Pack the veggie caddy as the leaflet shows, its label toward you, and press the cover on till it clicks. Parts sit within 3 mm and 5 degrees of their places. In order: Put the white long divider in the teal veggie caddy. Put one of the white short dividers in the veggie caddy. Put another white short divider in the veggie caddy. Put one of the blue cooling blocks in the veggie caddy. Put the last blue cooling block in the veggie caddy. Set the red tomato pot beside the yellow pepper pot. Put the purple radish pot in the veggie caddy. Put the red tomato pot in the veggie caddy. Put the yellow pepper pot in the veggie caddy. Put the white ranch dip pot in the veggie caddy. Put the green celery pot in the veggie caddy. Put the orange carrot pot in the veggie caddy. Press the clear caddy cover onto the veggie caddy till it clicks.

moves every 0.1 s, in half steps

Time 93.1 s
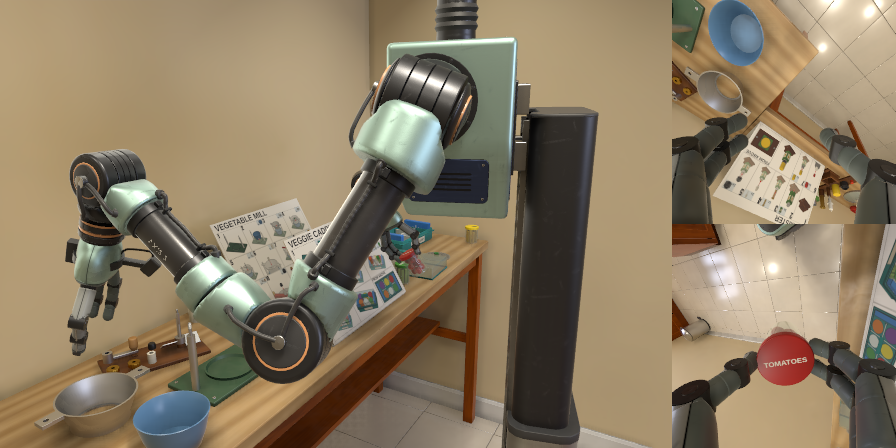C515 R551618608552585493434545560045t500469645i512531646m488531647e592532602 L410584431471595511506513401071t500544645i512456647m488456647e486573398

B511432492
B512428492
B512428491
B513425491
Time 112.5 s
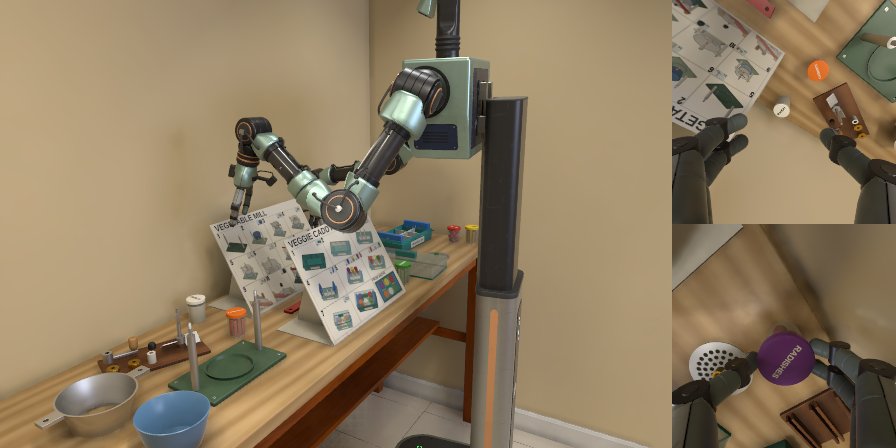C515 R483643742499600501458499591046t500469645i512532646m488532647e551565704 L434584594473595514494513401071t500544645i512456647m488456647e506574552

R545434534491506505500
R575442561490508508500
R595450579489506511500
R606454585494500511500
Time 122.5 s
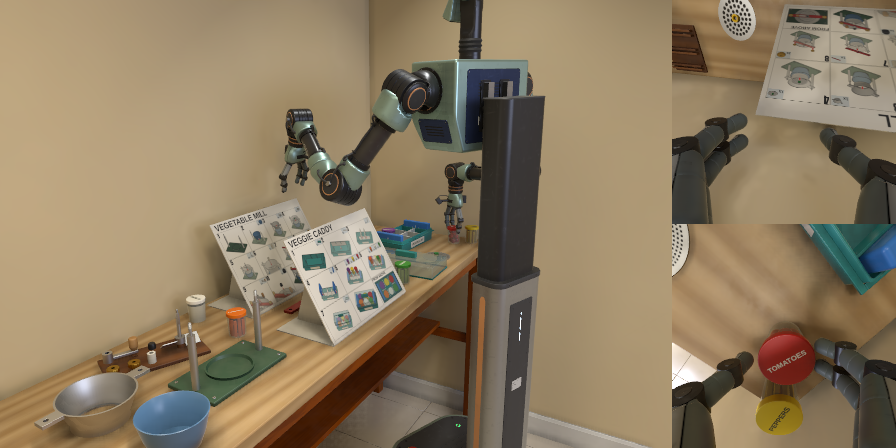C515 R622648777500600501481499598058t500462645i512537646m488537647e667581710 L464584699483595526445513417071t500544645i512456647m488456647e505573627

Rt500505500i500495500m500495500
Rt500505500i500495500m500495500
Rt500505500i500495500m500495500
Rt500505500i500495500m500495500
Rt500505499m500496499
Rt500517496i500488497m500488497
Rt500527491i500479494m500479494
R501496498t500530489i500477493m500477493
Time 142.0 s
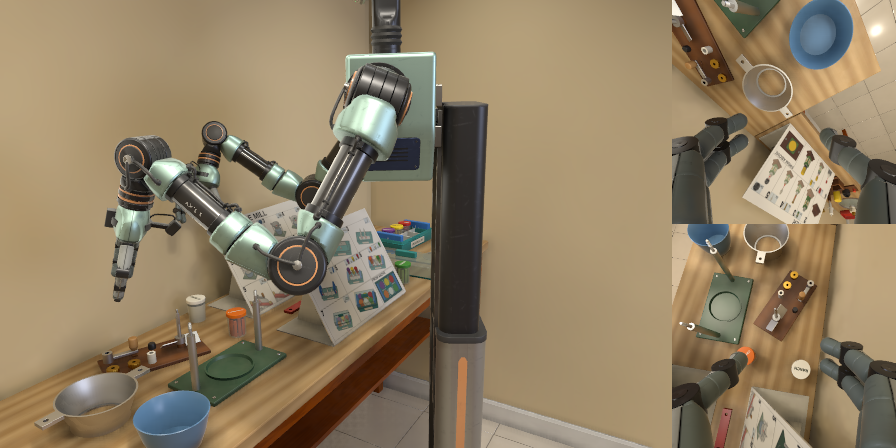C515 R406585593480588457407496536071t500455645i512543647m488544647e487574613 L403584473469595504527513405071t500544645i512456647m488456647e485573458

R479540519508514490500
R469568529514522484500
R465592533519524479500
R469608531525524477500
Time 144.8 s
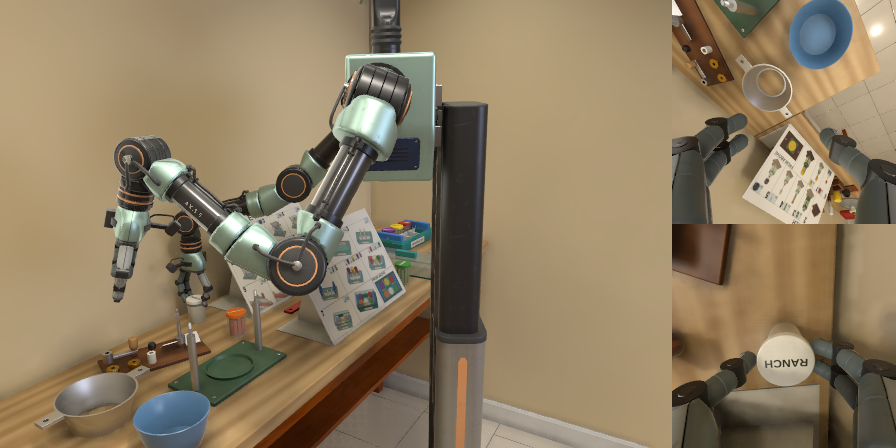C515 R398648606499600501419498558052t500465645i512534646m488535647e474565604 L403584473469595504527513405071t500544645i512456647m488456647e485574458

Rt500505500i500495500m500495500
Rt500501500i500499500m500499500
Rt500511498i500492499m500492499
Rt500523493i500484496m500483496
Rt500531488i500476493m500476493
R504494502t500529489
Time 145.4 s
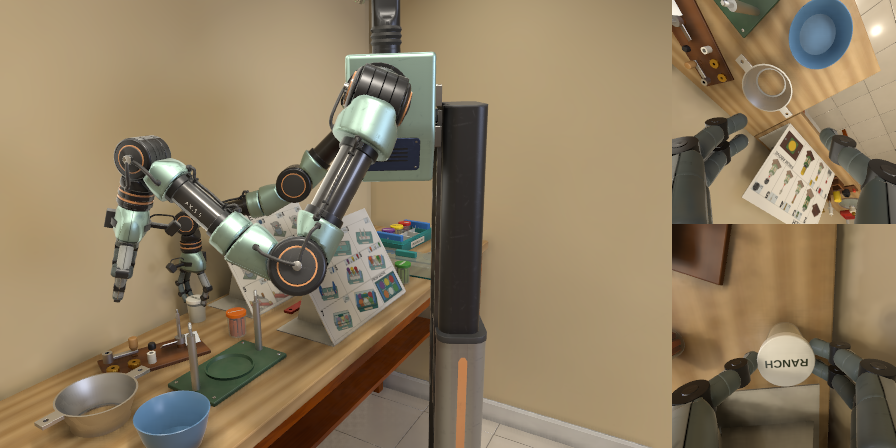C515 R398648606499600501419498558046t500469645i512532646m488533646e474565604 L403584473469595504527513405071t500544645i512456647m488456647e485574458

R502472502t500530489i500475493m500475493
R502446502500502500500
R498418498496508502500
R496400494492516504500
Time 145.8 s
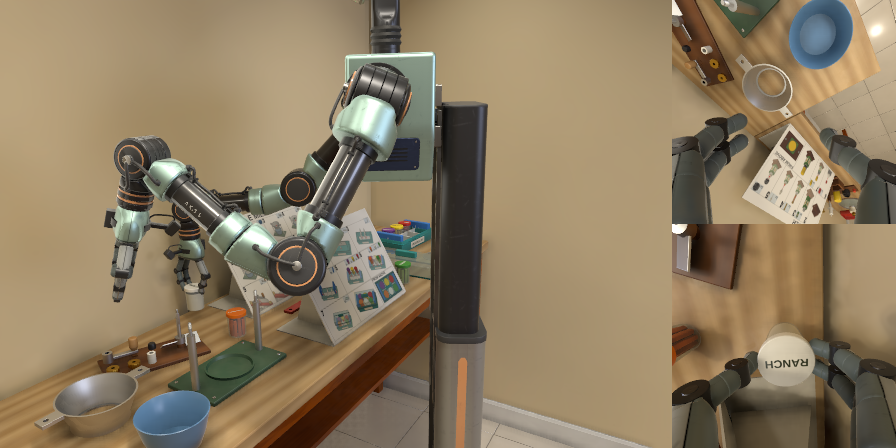C515 R397636606498600499421499561046t500469645i512532646m488533646e477568603 L403584473469595504527513405071t500544645i512456647m488456647e485574458

R492384490482530506500
R492376486472544511500
R496374488464552513500
R504376492458552513500
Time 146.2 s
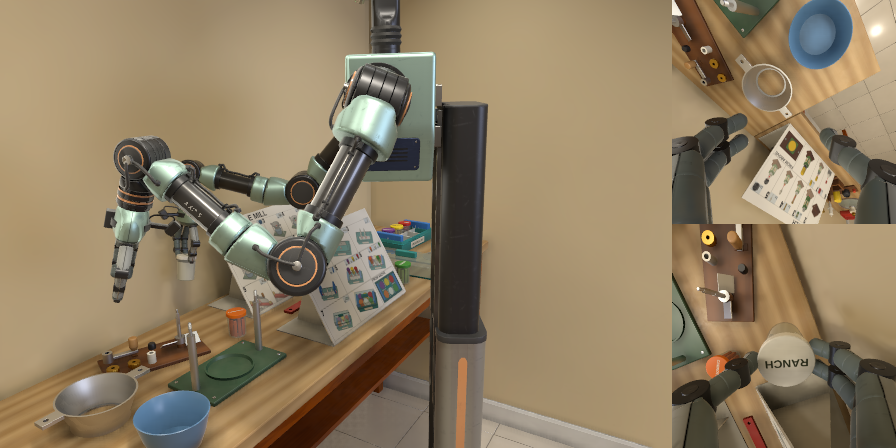C515 R395611602487597481443508582046t500469645i512532646m488533646e480570607 L403584473470595504527513405071t500544645i512456647m488456647e485573458

R516378506456548513500
R529378521456544513500
R541382539464534511500
R551392553474524507500
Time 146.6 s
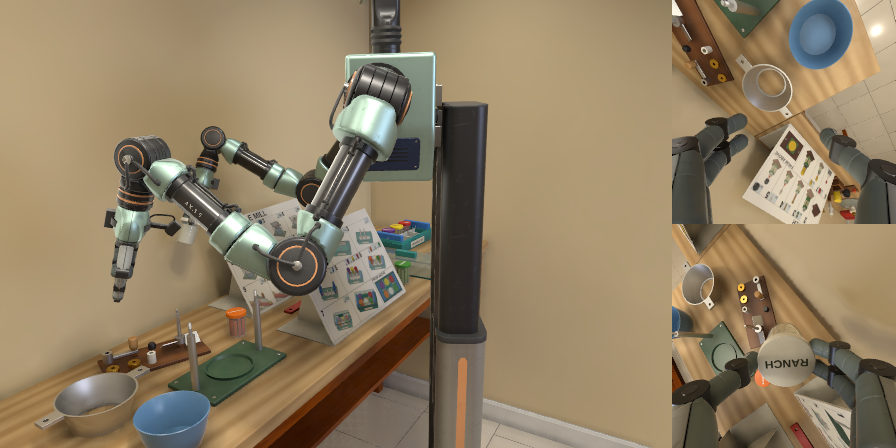C515 R401587607471588462466527590046t500469645i512532646m488533646e487573621 L403584473469595504527513405071t500544645i512456647m488456647e485573458

R560402562486514504500
R564408568498508502500
R566418566508502500500
R564428560512498498500
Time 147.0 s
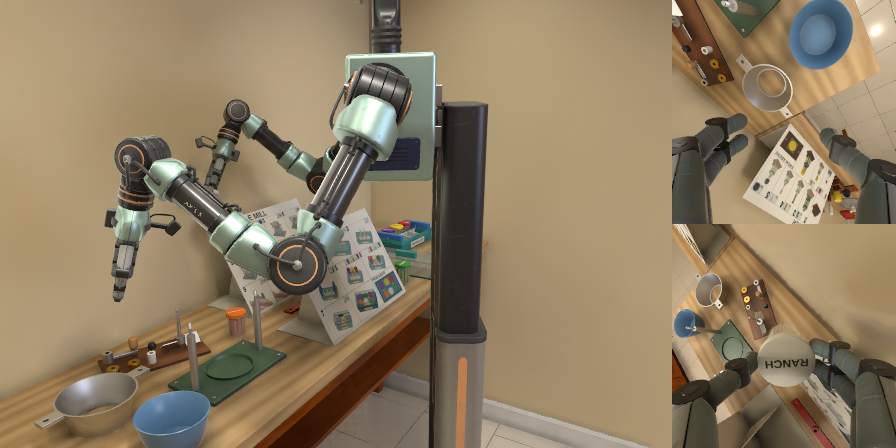C515 R413569620468588464470527592046t500469645i512532646m488533646e494568642 L403584474469595504527513405071t500544645i512456647m488456647e485573458

R551446547512498498500
R535464533510498498500
R520482515
hold
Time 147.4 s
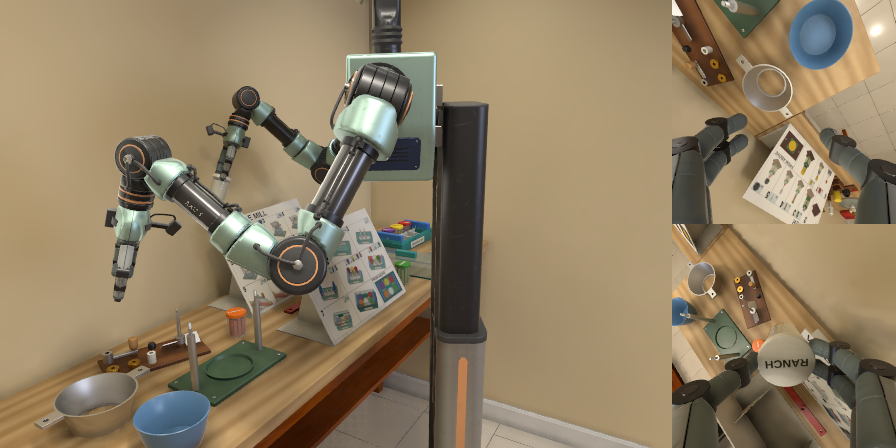C515 R420563626470590469469522593046t500469645i512532646m488533646e497562653 L403584474469595504527513405071t500544645i512456647m488456647e485573458

R502498500
hold
hold
hold
B500498497
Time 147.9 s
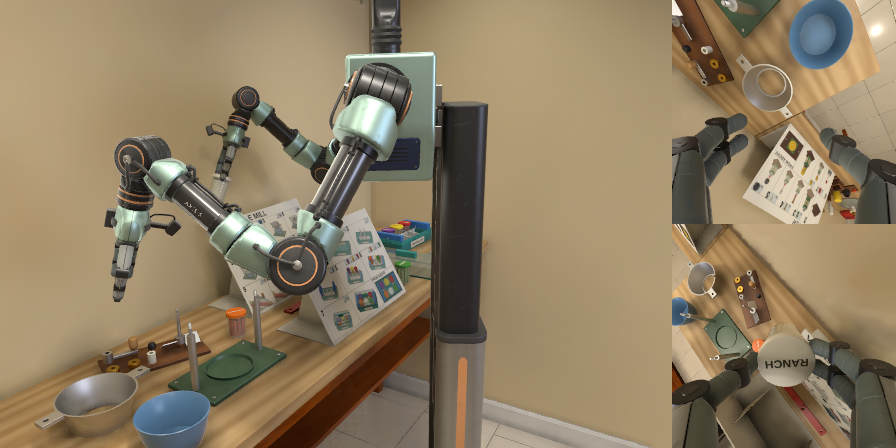C515 R419563626470590469469522593046t500469645i512532646m488533646e497562653 L403584474469595504527513405071t500545645i512456647m488456647e485573458

B500493487
B501485473
B501477458
B501470445
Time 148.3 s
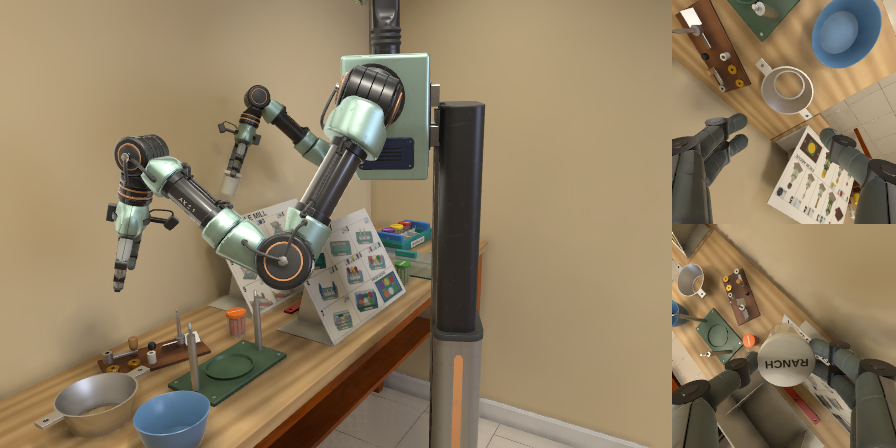C515 R427563642467590472477521595046t500469645i512532646m488533646e505562661 L397584491470595507519514403071t500545645i512456647m488456647e479573467

L503494514 B500465434
B500461426
B499459422
B499458421
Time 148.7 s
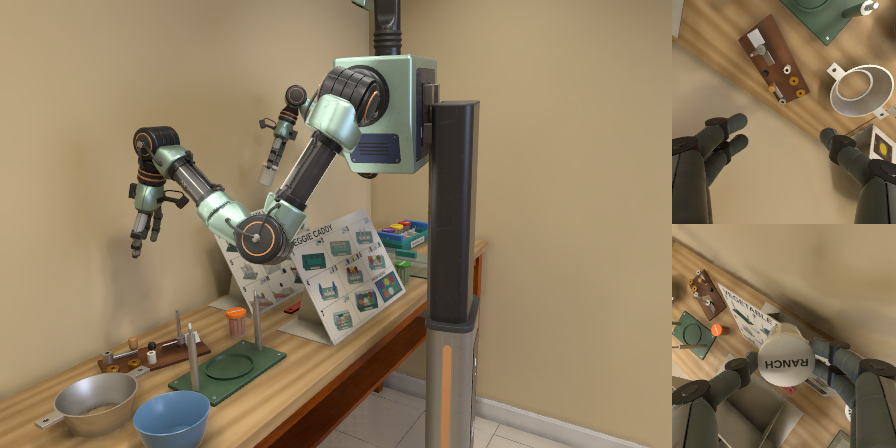C515 R453563682462590479498522598046t500469645i512532646m488533646e531562682 L392584541472595513498513401071t500545645i512456647m488456647e467573497

B500460424
B500463430
B500467437
B500472448
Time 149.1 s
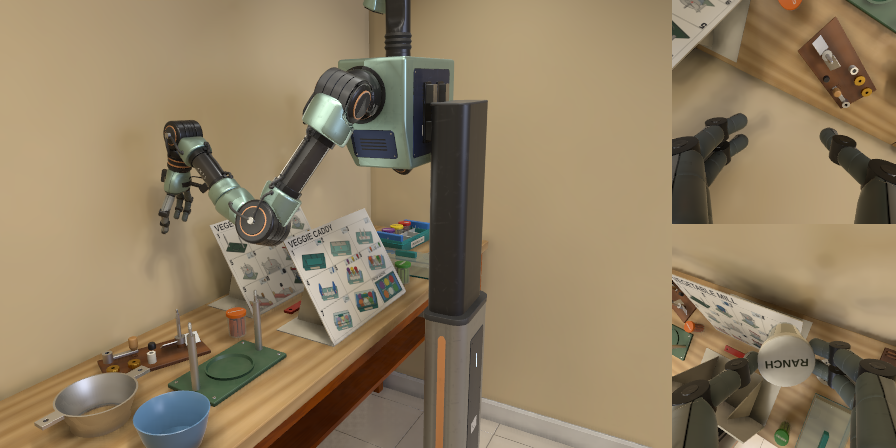C515 R483563712458590486516522596046t500469645i512532646m488533646e561562697 L396583585475595518479513403071t500545645i512456647m488456647e461574529

B501479461
B501488477
hold
hold
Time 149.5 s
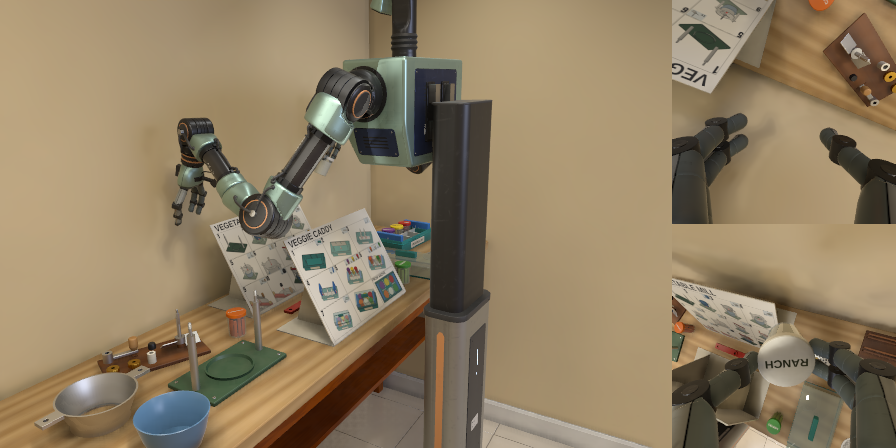C515 R493563719458590489522522595046t500469645i512532646m488533646e573562701 L399583598476595519474512404071t500545645i512456647m488456647e460573541

hold
R501496497502500499500
hold
hold
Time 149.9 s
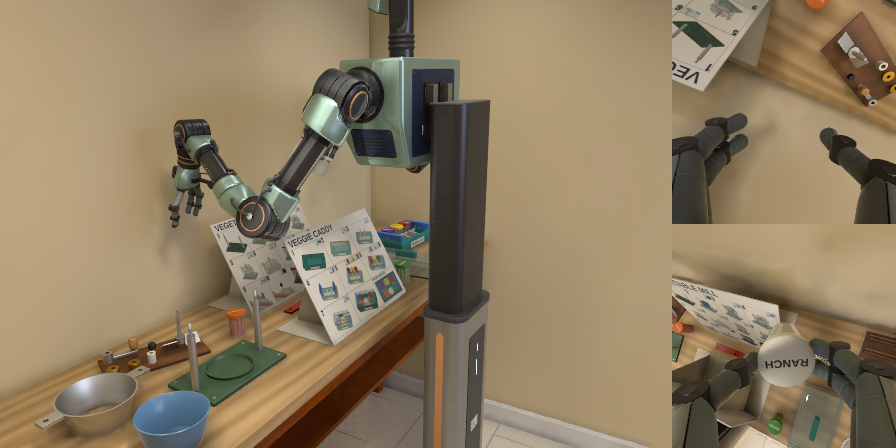C515 R492563718458590489522521595046t500469645i512532646m488533646e573562700 L398584596476595520474513404071t500545645i512456647m488456647e460573541

hold
hold
hold
R514506515497510495500
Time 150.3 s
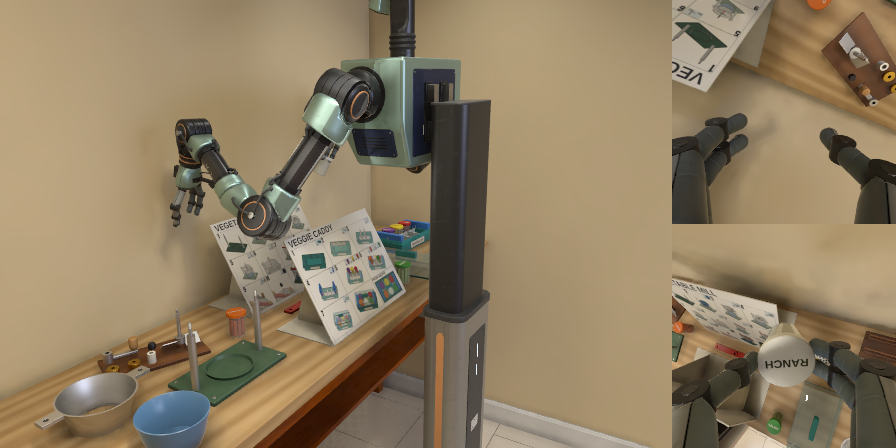C515 R493563719458590489522522595046t500469645i512532646m488533646e573562701 L399584597476595519474513404071t500545645i512456647m488456647e460574541

R532518541491520489500
R556534568485532484500
R575544582481540479500
R588552588482544476500
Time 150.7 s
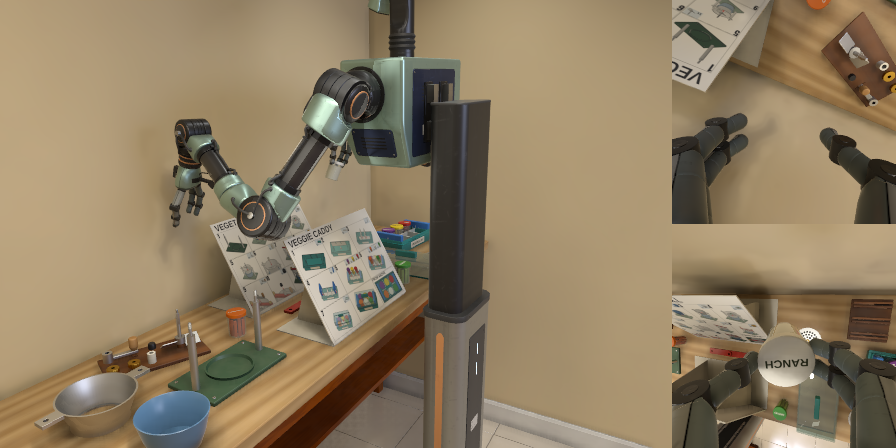C515 R504571734468594488547527584046t500469645i512532646m488533646e581557705 L399584597476595520474513404071t500545645i512456647m488456647e460573541

R592554583485544477500
R597554575489544476500
R603554571492544477500
R607554566495542477500
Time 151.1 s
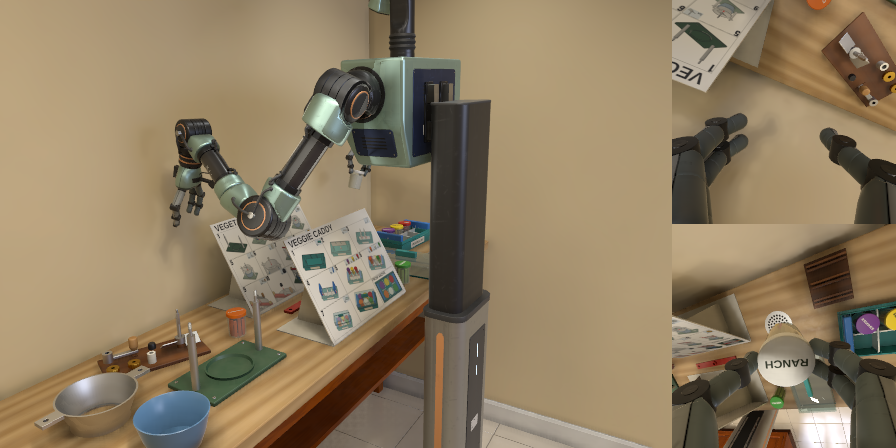C515 R525583750480597488575523563046t500469645i512532646m488533646e593550707 L398584597476595520474513404071t500545645i512456647m488456647e460573541

R611554564497540478500
R612554558497538478500
R613552553500538478500
R615554549502538477500
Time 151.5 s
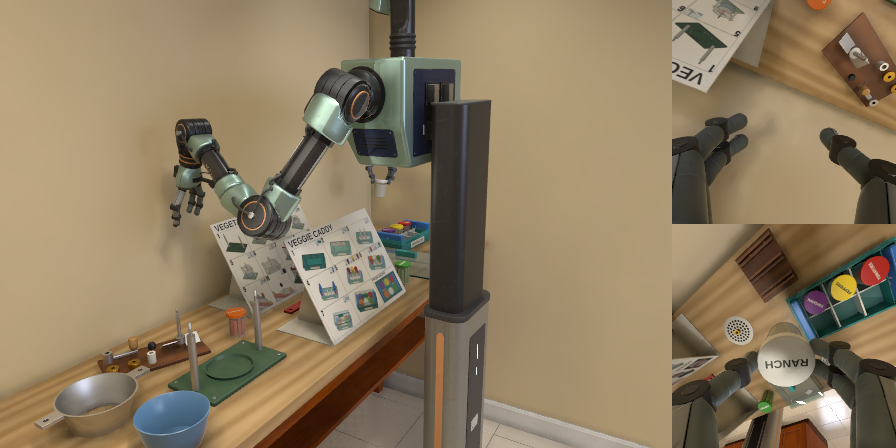C515 R547595763492599490591511539046t500469645i512532646m488533646e602545708 L399584597476595519474513404071t500545645i512456647m488456647e460573541

R615556545503538479500
R616562539505536482500
R610566533509534485500
R594578527511534488500
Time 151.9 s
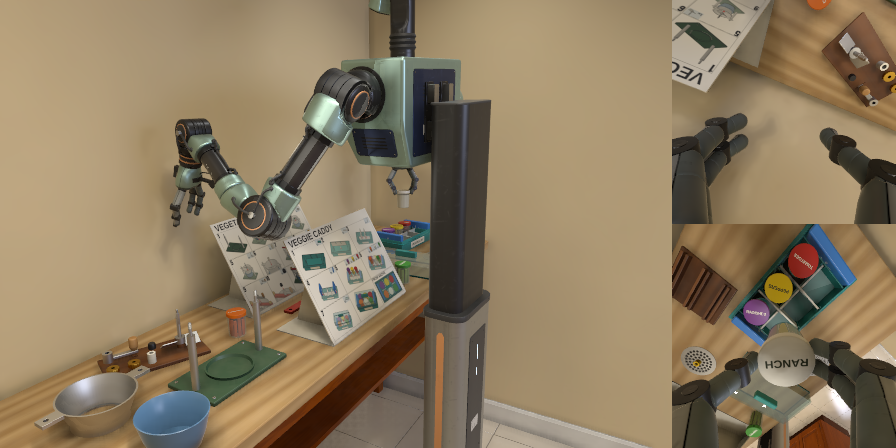C515 R571609772503600495599498514046t500469645i512532646m488533646e608542707 L399584597476595519474513404071t500545645i512456647m488456647e460573541

R572588520510532493500
R538576507509524499500
R511556498507516503500
R498530497
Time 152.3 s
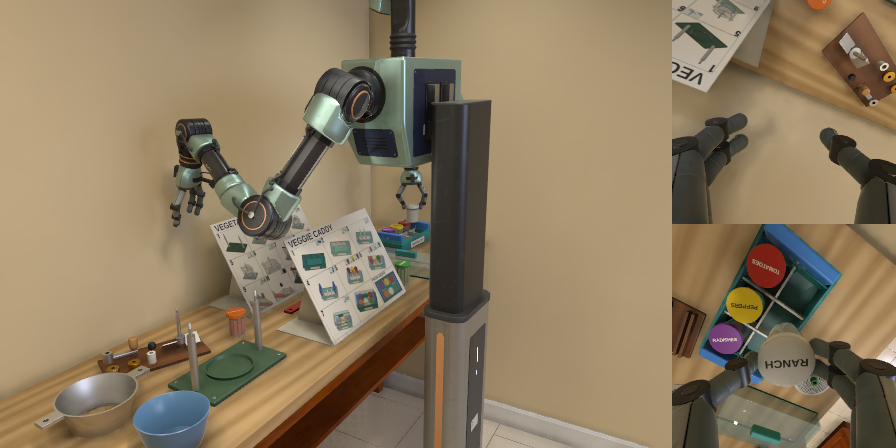C515 R578624775502600499600498498046t500469645i512532646m488533646e608547704 L399584597476595519474513404071t500545645i512456647m488456647e460573541

R498506497503502501500
hold
hold
hold
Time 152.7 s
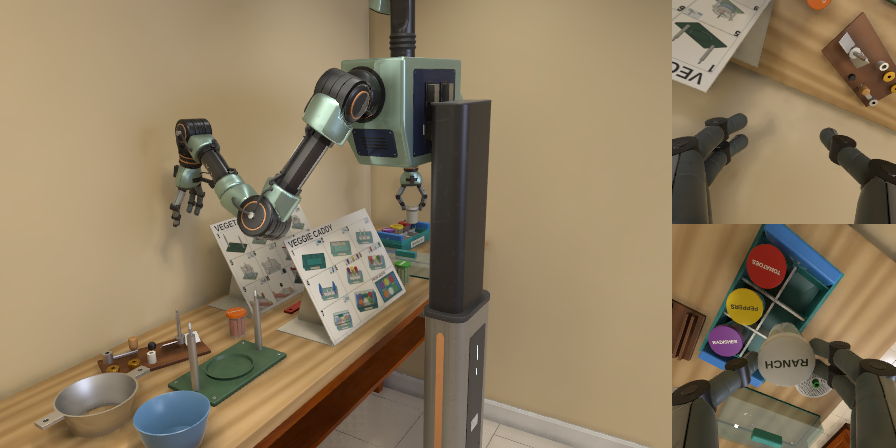C515 R578624775502600500600498498046t500469645i512532646m488533646e608547703 L399584597476595519474513404071t500545645i512456647m488456647e460573541

hold
R499496496
R497496495
hold
R499496496
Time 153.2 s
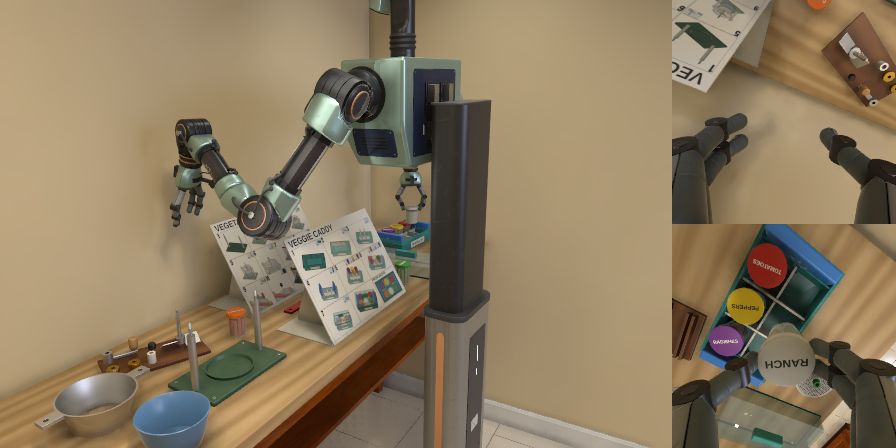C515 R577624774502600500600498498046t500469645i512532646m488533646e608547703 L399584597476595519474513404071t500545645i512456647m488456647e460573541

Rt500529490m500474492
hold
R499508498
R494528502
R492548503
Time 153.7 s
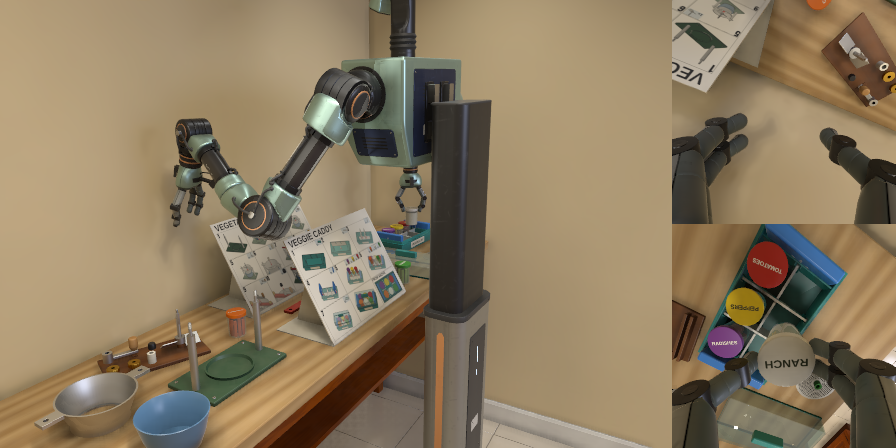C515 R577627775502600500600498498046t500469645i512532646m488532646e605550703 L399583597476595519474513404071t500545645i512456647m488456647e460573541

R494560502
R497566499
R501566497
R502558496
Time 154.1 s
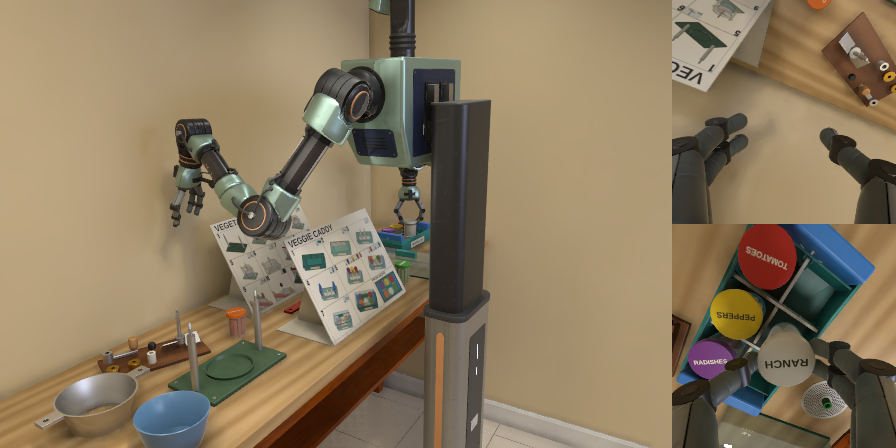C515 R576641775502600499600498498046t500469645i512532646m488532646e595556703 L399584597476595519474513404071t500545645i512456647m488456647e460573541

R501542494
R499526496
R501508497
hold
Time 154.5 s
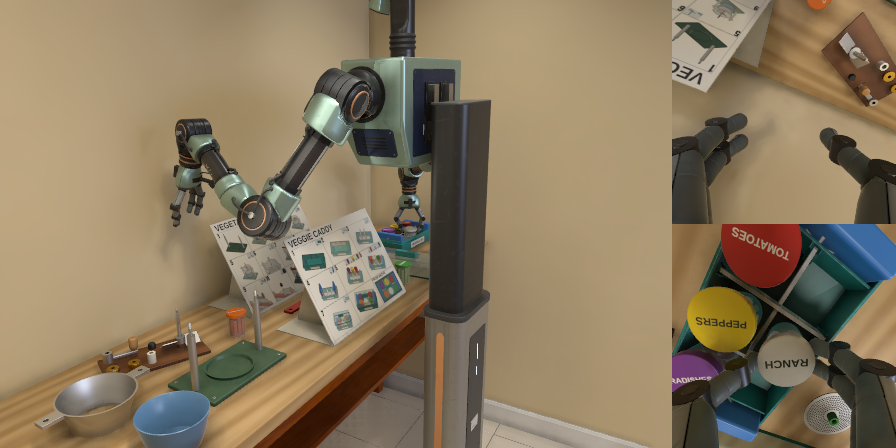C515 R576647775502600500600498498046t500469645i512532646m488532646e589557703 L399584597476595519474513404071t500545645i512456647m488456647e460573541

hold
hold
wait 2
R503498498
hold
